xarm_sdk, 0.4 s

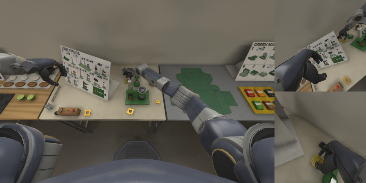R 637 82 45, -10 33 -94, 97 26 -1, 13, tips 15 27 124, 15 67 125, 6 43 74, -9 40 66, -22 39 60. L 401 361 334, 0 0 -100, -99 17 0, 42, tips 15 -19 124, 24 -75 125, 6 -75 125, -10 -41 66, -22 -39 60. Base. Head 0 58. Camera 103 2 701, 53 0 -85, 0 -100 0
right.set_servo_cartesian([637.3, 82.0, 45.3, -179.5, -20.0, 104.9])
right.set_gripper_position(119)
right.move_thumb(14.8, 26.6, 124.0)
right.move_index(15.3, 66.7, 125.3)
right.move_middle(6.1, 43.4, 74.1)
right.move_ring(-9.5, 40.3, 66.3)
right.move_little(-21.6, 39.5, 59.5)
left.set_servo_cartesian([400.7, 361.0, 333.8, 179.9, -0.3, -99.9])
left.set_gripper_position(370)
left.move_thumb(15.3, -18.5, 124.3)
left.move_index(24.2, -75.3, 125.0)
left.move_middle(6.5, -75.4, 125.3)
left.move_ring(-10.1, -40.5, 66.1)
left.move_little(-21.5, -38.7, 59.8)
base.move(0.0, 0.0, 0.0)
head.move(0.0, 57.9)

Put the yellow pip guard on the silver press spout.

right.set_servo_cartesian([637.7, 81.9, 23.5, -179.6, -20.0, 104.9])
right.set_gripper_position(126)
right.move_thumb(14.6, 26.1, 124.1)
right.move_index(15.1, 67.2, 125.1)
right.move_ring(-9.5, 40.4, 66.5)
right.move_little(-21.5, 39.5, 59.6)
left.set_servo_cartesian([400.6, 361.0, 333.7, 179.9, -0.3, -99.9])
left.set_gripper_position(369)
left.move_thumb(15.3, -18.6, 124.3)
left.move_index(24.1, -74.6, 124.9)
left.move_ring(-10.1, -40.5, 65.9)
left.move_little(-21.0, -38.7, 59.4)
base.move(0.1, 0.0, 0.0)
